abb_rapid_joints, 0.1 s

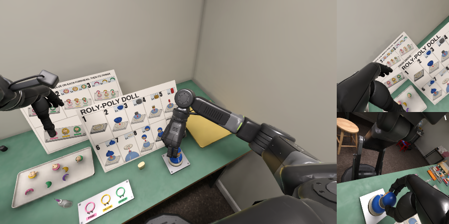R joints 41 36 -49 96 90 -100 -88, 348 -151 109, 0 0 -100, -73 69 0, 31, tips 16 24 124, 24 71 125, 6 69 125, -10 43 56, -22 42 51. L joints 87 54 -72 124 -117 90 -114, 440 196 342, 0 0 -100, -100 0 0, 96, tips 15 12 123, 21 -106 124, 4 -106 125, -13 -107 122, -28 -104 102. Torso joints 383. Base. Camera 68 -25 674, 64 -21 -74, -32 -95 0
T_ROB_R: MoveAbsJ [41.2,35.9,-48.5,96.0,90.3,-100.1,-87.7], vmax, fine, tool0;
T_ROB_R: g_MoveTo 30.9;
T_ROB_R: Set_thumb [15.6,24.2,123.6];
T_ROB_R: Set_index [24.0,70.7,125.3];
T_ROB_R: Set_middle [6.3,69.5,124.9];
T_ROB_R: Set_ring [-9.7,42.9,56.1];
T_ROB_R: Set_little [-22.0,42.0,50.8];
T_ROB_L: MoveAbsJ [87.3,54.4,-71.6,123.8,-116.7,90.0,-114.4], vmax, fine, tool0;
T_ROB_L: g_MoveTo 96.0;
T_ROB_L: Set_thumb [15.0,12.0,123.1];
T_ROB_L: Set_index [21.1,-105.6,124.2];
T_ROB_L: Set_middle [4.0,-106.2,125.3];
T_ROB_L: Set_ring [-12.6,-106.9,121.5];
T_ROB_L: Set_little [-28.2,-104.4,102.2];
Set_torso [382.9];
Set_base [0.0,0.0,0.0];

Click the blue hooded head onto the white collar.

T_ROB_R: MoveAbsJ [40.9,35.8,-48.7,95.6,89.9,-99.8,-88.2], vmax, fine, tool0;
T_ROB_R: g_MoveTo 15.9;
T_ROB_R: Set_thumb [16.6,47.2,117.6];
T_ROB_R: Set_index [22.5,57.2,122.1];
T_ROB_R: Set_middle [6.1,60.0,121.7];
T_ROB_R: Set_ring [-9.8,43.2,56.1];
T_ROB_R: Set_little [-21.5,41.6,51.1];
Set_base [0.1,0.1,0.0];
